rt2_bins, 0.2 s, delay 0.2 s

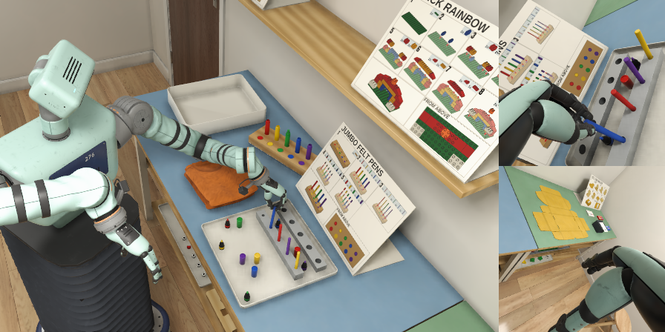R 478 -144 1187, 0 0 -100, 100 0 0, 81, tips 13 -10 103, 18 89 104, 3 90 105. L 484 398 911, 0 0 -100, -86 -52 0, 0, tips 12 -34 104, 18 -50 106, 3 -43 103. Base. Camera 1005 -553 2064, -41 62 -67, 81 58 5

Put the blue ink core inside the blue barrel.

0 128 128 128 128 128 128 0 128 128 128 128 128 128 128 128 128 128 128 131 128 128 128 255 128 128 128 128 128 128 128 128 128 128 128 128
